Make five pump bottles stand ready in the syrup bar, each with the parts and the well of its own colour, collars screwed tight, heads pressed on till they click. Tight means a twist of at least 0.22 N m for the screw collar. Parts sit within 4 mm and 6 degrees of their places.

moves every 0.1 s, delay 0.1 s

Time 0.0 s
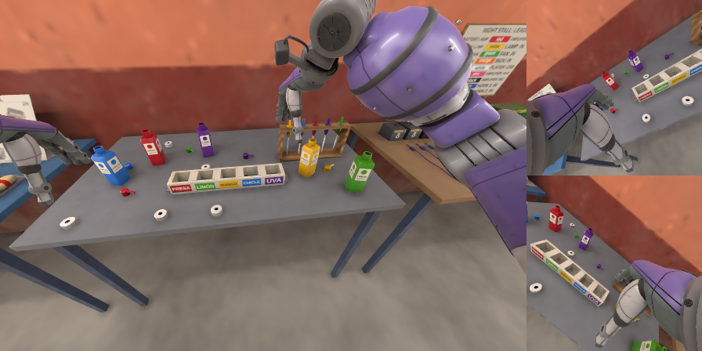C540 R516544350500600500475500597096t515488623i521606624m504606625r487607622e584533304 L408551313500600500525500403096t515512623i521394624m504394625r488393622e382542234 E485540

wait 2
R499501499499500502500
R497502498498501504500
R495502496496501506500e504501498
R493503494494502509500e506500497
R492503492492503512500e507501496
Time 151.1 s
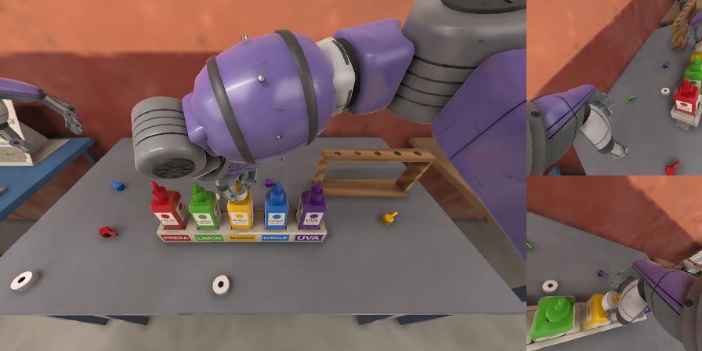C545 R486575314500600500557500582029t511526624i524569625m506570625r490541559e544508298 L392548329500600500449500414065t515493625i521414626m504413626r488414621e376526240 E500545

Rt510530489i497484495m500484494r500501498
R500500500500501500500t510529490i498485495
Rt511528490m500485494r500502499
hold
Rt511532488i497484495m499483494
Rt512536485i496483494m499482493
R501499500500501500500t512537485i496482494
R501499500500504500500
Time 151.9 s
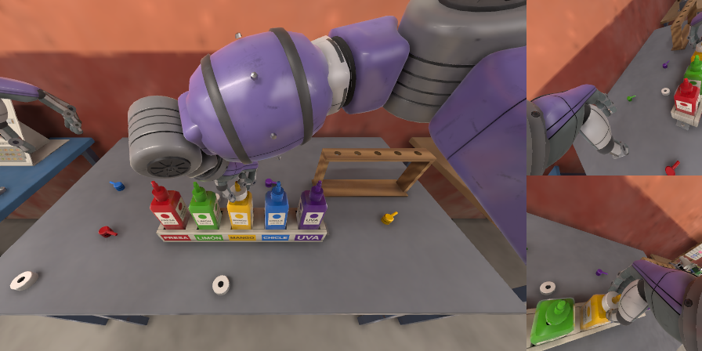C545 R486575314500600500560500580029t511525624i525568625m507570625r490544556e543507298 L392548329500600500449500414065t515493625i521414626m504413626r488414621e376526241 E500545

R500499500500508500500t513537485m498482493
R500499500500510500500e493498499
R500499500500510500500
R501499500500507500500t516537484e494495498
R501499500500504500500
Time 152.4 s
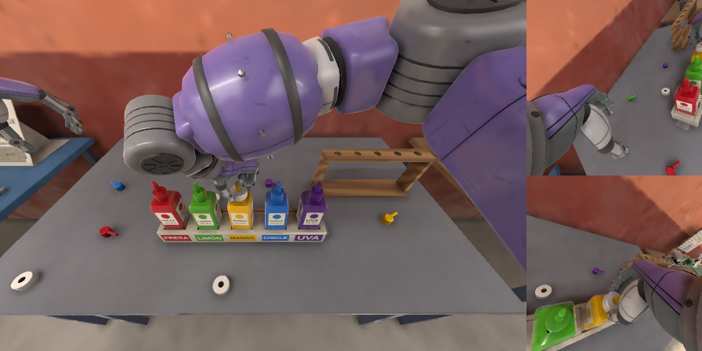C545 R486575314500600500568500573028t509525624i524567625m506570625r490544556e541508298 L392549329500600500449500414065t515493625i521414626m504413626r488414621e376526240 E500545

hold
Rt519537484
Rt515529490i497486496m500486495
Rt505510498i499495499m500495499
Rt500499500i500501500m500501500
Rt500499500i500501500
Rt501499500i500502500m499502500
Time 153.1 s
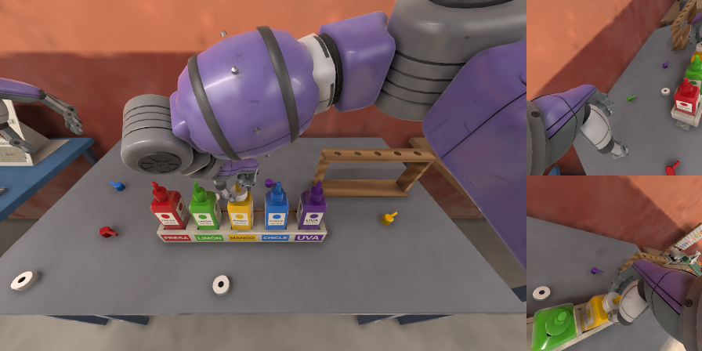C545 R486575315500600500570500572030t507524624i525568625m506571625r490544556e540507298 L392549329500600500449500414065t515493625i521414626m504413626r488414621e376526241 E500545

Rt501499500i499502500m500502500
Rt502495500i499505500m500505500r500499502
R500500500t505495500i499505500m500503500r500499505
Rt506497500i500503500m500501500r500499505
Rt505500500i500500501m500498500r500499505
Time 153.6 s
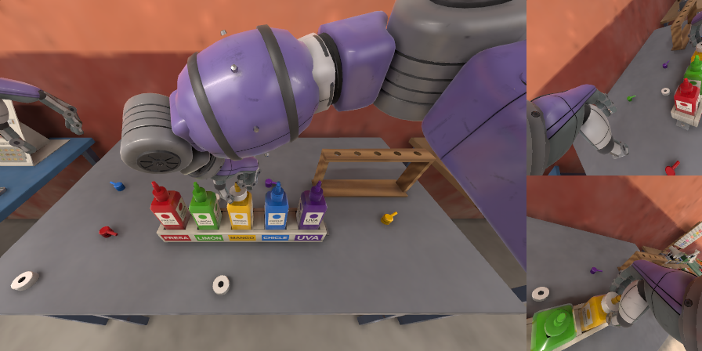C545 R486575314500600500570500571041t510519624i524574625m506575625r490543558e540507298 L392549329500600500449500414065t515493625i521414626m504413626r488414621e376526241 E500545

R500498500t502498500i500503500m500502500r500499505
R500485500r500499504e499482494
R500470500500499500500t501498500r500499503e501471490
R500455500500494500500e509467488
R500449499500489500500r500499501
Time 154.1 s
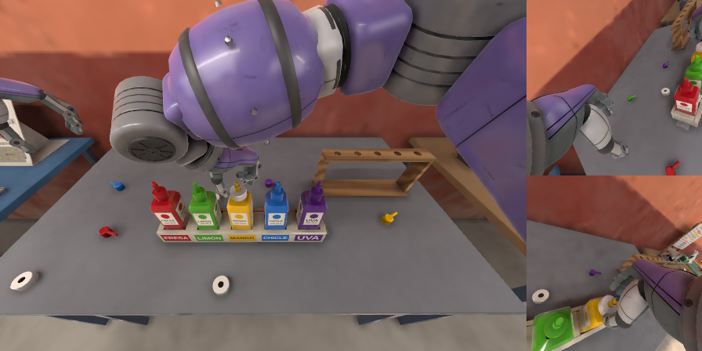C545 R486569314500600500570500571046t514516624i524577625m506577625r490541565e540500296 L392549329500600500449500414065t515493625i521414626m504413626r488414621e376526240 E500545

R498459493500484500500
R496476485500482500500
R493506477500483499500
R492531472500484499500
R491547469499485500500
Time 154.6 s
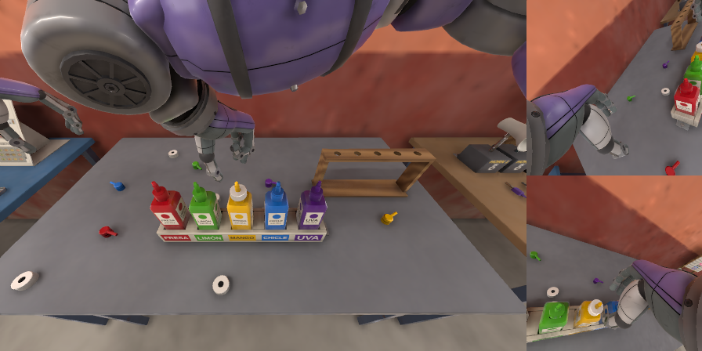C545 R485553309500600500549500587046t515516624i524577625m506577625r490540566e546491292 L392548329500600500449500414065t515493625i521414626m504413626r488414621e376526241 E500545

R492549469500486501500e485518507
R492549468500486500500e482526509
R492547469500486500500e484546514
R491548469499486500500e485562515 Le500500499
R491547470499487500500e485566510
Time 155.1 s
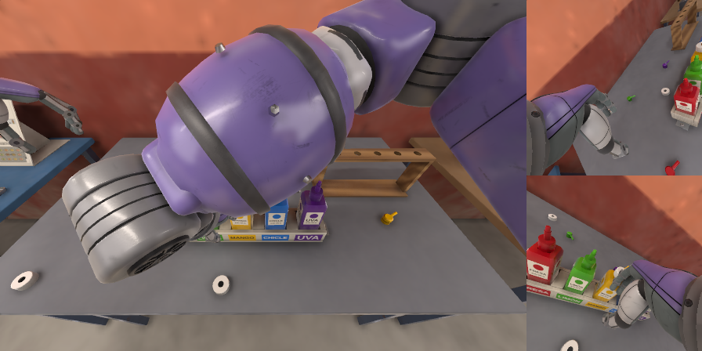C545 R481578293501600500524499597046t515516624i524577625m506577625r490540566e539506297 L392548329500600500449500414065t515493625i521414626m504413626r488414621e376526241 E500545

R492545472500488500500e488566505
R493541473500488501500e493563500
R494531480500491501500e497550497
R496521486500494500500e498535496
R499511493e499518497
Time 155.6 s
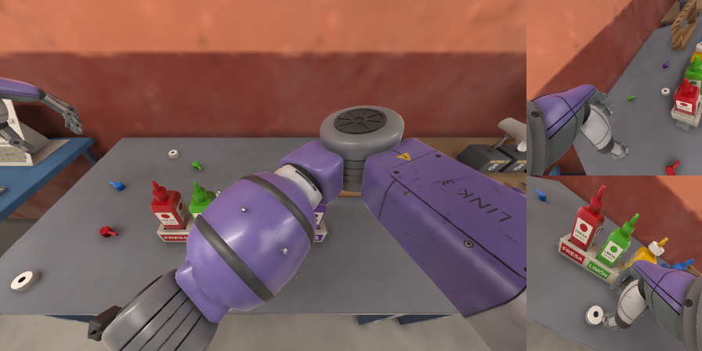C545 R476600279500600500503500600046t515516624i524577625m506577625r490540566e533538299 L392548329500600500449500414065t515493625i521414626m504413626r488414621e376526241 E500545

R500504498500499500500
hold
hold
R500511501e502513498
R500523501e505526496
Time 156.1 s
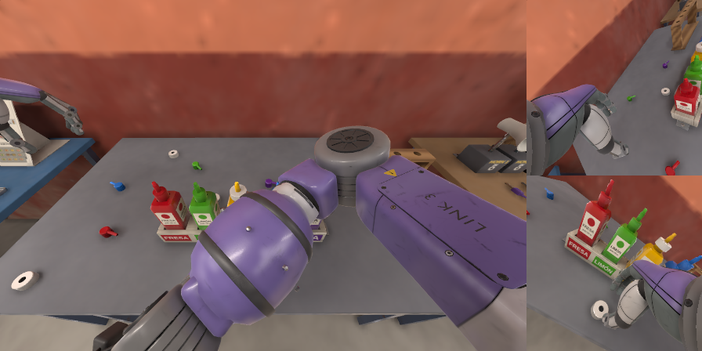C545 R476603277500600500501500600046t515516624i524577625m506577625r490540566e533542299 L392549329500600500449500414065t515493625i521414626m504413626r488414621e376526241 E500545

R501530500e507532493
R500527500t500502500i500498500m500498500e508530492
R500520500t500505500i500495500m500495500e506523493
R500513500e505516495
Rt500504500i500495500m500496500e503508498
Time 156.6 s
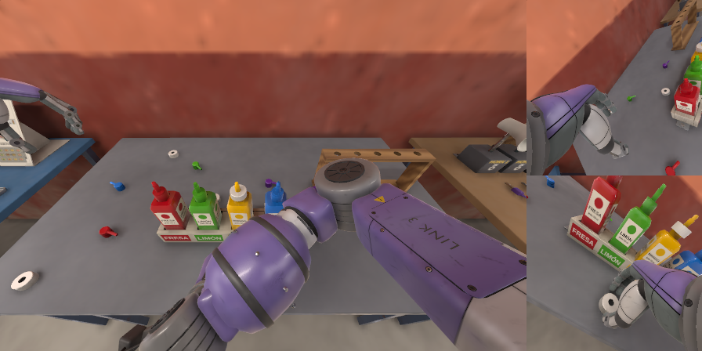C545 R476615278500600500501500600042t515518624i524575625m506575625r490540566e536556295 L392549329500600500449500414065t515493625i521414626m504413626r488414621e376526241 E500545

Rt500503500i500496500m500496500
Rt500503500i500496500m500496500
R500500500
R500498500500499500500t500503500i500499500m500499500
R500485500500496500500t501510498i499496499m500497498r500500497e506501500
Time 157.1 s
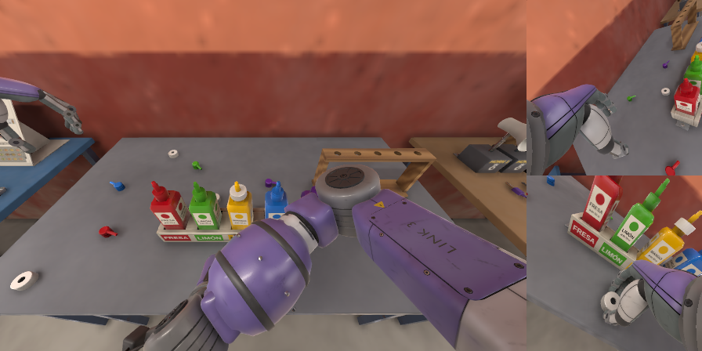C545 R476616278500600500501500600033t515521624i524570625m506569625r490540566e537557295 L392548329500600500449500414065t515493625i521414626m504413626r488414621e376526241 E500545

R500469500500491500500t501516496i499493498m500494497e510498502
R500454500500486500500r500500497e508472511
R500446500500482500500t501516496i499491498m500492498r500500497e505441518
R500441500500480500500t501515497e508427516
R500441500500480500500r500500497e513426509
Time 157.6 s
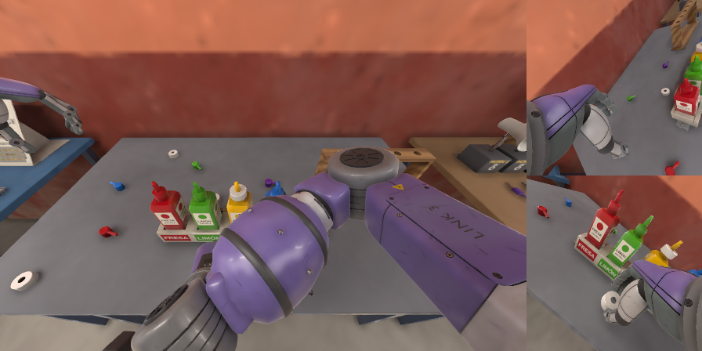C545 R476599278500600500482500598030t515524624i524569625m506569624r490540562e540546299 L392548329500600500449500414065t515493625i521414626m504413626r488414621e376526241 E500545

R500441500500480500500r500501497e520438503
R501443500499480500500e527455499
R504449503499480500500r500501497e534471497
R508458506500480500500
R517464513500479500500e552497494
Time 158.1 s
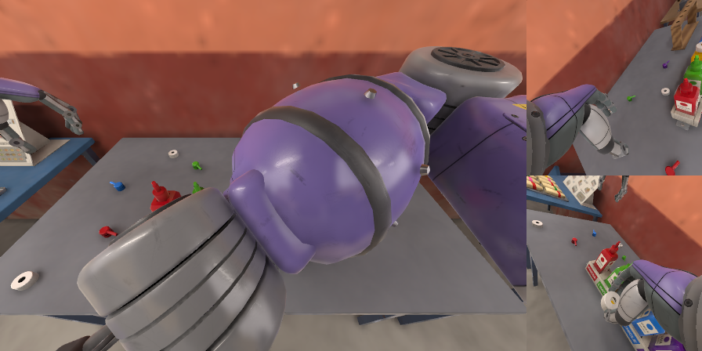C545 R477569278500600500448500586030t515523624i524569625m506569625r490541558e551518301 L392549329500600500449500414065t515493625i521414626m504413626r488414621e376526241 E500545

R525473519499480500500i499492498m500493498r500501499e559505489
R535484526499480500500
R541494531500480500500
R545501533500480500500
R546503534500480500500
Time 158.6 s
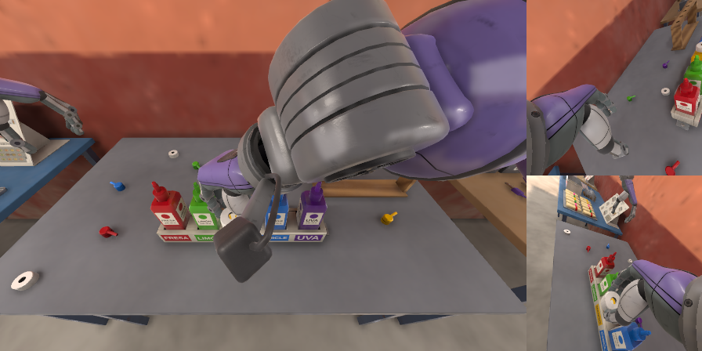C545 R491557289500600500421500561030t515524624i524569625m506569625r490542556e583521293 L392549329500600500449500414065t515493625i521414626m504413626r488414621e376526240 E500545

R547504535500479500500
R547505535500479500500
R548505536500480500500
R547505535501480499500t501514497i499493499r500501500
R544505533501480499500
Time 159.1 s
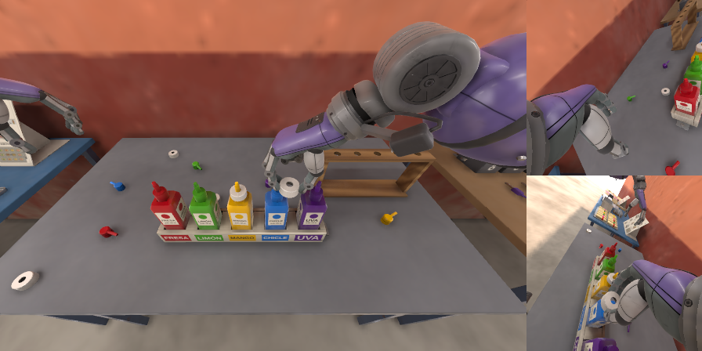C545 R516559307499600499404499529030t515524624i524569625m506569625r490542556e606531276 L392549329500600500449500414065t515493625i521414626m504413626r488414621e376526241 E500545

R540504530501482499500
R530503523500486499500m500494498
R520502515500491499500
R510501508500495499500t501512497
Rm500495499
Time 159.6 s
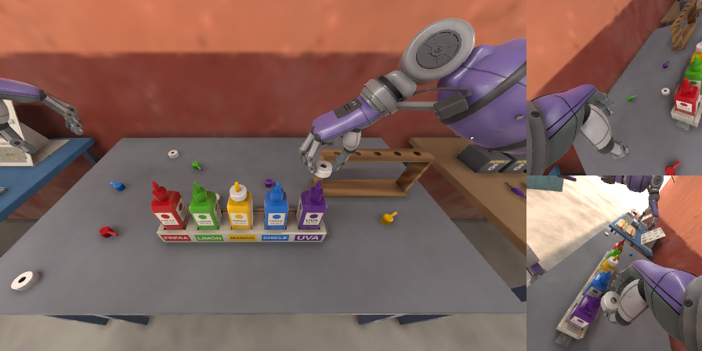C545 R534561320500600499400500502030t515524624i524569626m506569625r490543556e608534274 L392549329500600500449500414065t515493625i521414626m504413626r488414621e376526240 E500545

Rt501511498i499494499
R500501500
R499501498e502498498
R494503488i499494498e505497495
R489505478501500500500t501510498
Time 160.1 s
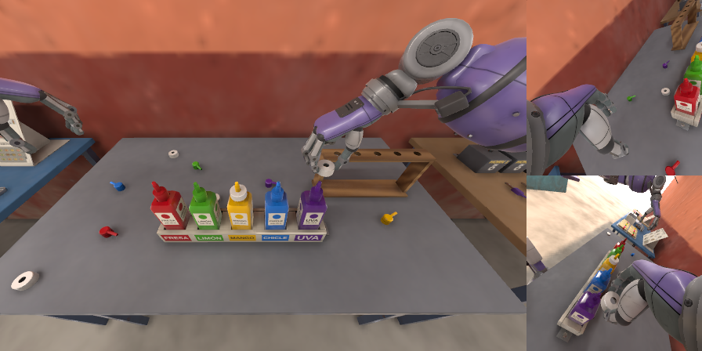C545 R535561320500600499400500500031t515523624i524569626m506569625r490543556e608534274 L392549329500600500449500414065t515493625i521414626m504413626r488414621e376526240 E500545

R491509483i499495499m500496499
R497512493i499495499
R500515499t501512497i499494498m500495498
R500515501
R500513501t501511498i499494499
